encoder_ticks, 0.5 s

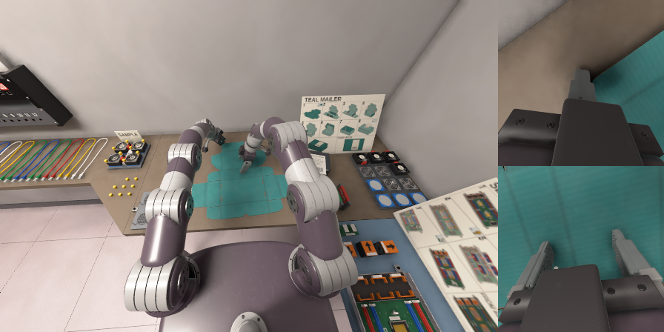R joints -11 52 12 68 28 48 -98, 558 -18 869, 0 35 -94, 100 0 0, 87. L joints -5 72 5 39 20 37 -53, 731 91 869, 45 -24 -86, -67 -73 -15, 0. Torso joints 675. Base. Head -5 52. Camera 16 -5 1544, 61 -5 -79, -9 -100 0
1927,2638,2190,2819,2361,2588,931,87,1996,2871,2101,2490,2271,2474,1441,0,675,0,0,2048,1992,2639

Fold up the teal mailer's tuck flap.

1928,2650,2193,2814,2362,2585,929,87,1988,2780,2144,2573,2282,2439,1432,0,674,0,0,2048,1992,2639
